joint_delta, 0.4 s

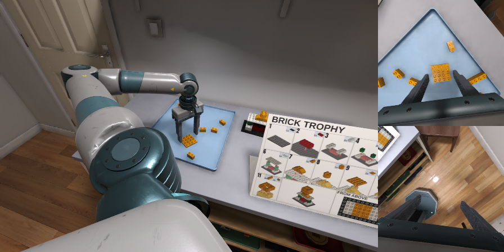R joints 109 59 -89 130 -71 97 -108, 441 -279 246, 0 0 -100, 0 -100 0, 128. L joints 99 109 -108 124 -98 83 118, 292 599 43, 0 0 -100, -98 -22 0, 78. Torso joints 658. Base. Head 68 41. Camera 85 79 591, 28 70 -66, 93 -38 0

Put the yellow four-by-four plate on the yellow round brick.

L499494456492477461503500 B500500500
